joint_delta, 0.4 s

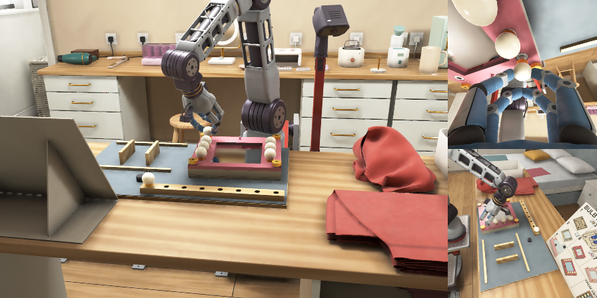R joints 27 7 115 -4 92 85, 568 -148 901, -53 19 -82, -35 -94 1, 24, tips 18 -19 147, 18 21 147, -18 6 143, -18 -6 142. Torso joints 180. Base. Camera 1786 86 1314, -92 -15 -37, -15 99 -2

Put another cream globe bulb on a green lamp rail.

R500505507500489501485t500514495i500480493m500494497r500505498 B500500500
